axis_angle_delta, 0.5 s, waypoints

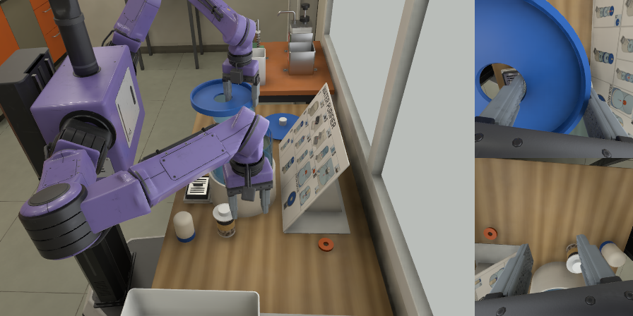R 429 -334 251, 0 0 -100, -99 -12 0, 58. L 447 73 290, 0 1 -100, 92 -38 0, 74. Base. Camera 394 -883 850, 2 77 -63, 100 -7 -5

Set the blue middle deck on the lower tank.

right position: 0.0 0.0 0.0; rotation: 0.99 -0.13 0.09 0.1
left position: 3.7 -12.0 -0.9; rotation: -0.79 -0.53 -0.30 0.4; gripper: 6.4
base: 0.0 0.0 0.0
